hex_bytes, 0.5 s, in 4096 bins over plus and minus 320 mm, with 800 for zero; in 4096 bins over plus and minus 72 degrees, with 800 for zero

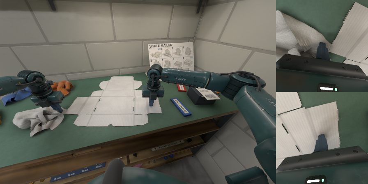R 78 391 395, 0 100 4, 100 0 1, 0. L -436 393 345, 0 100 4, 99 -1 15, 0. Base. Camera 1246, 0 61 80, 100 0 0

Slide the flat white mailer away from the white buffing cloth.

800800800800800800FFF82E7137FE7FE8057F4FFF800800800
